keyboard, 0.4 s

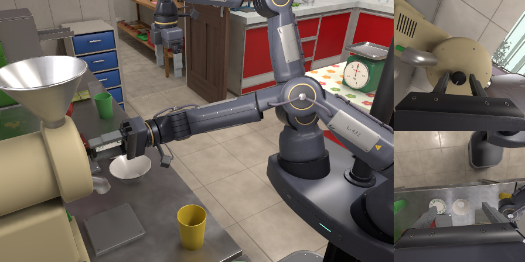R -86 342 923, 0 100 0, 51 0 -86, 110. L -241 432 620, -86 1 -51, 20 -91 -35, 48. Camera 1553, 0 52 85, 100 1 0

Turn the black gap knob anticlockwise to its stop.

L> a2 s1
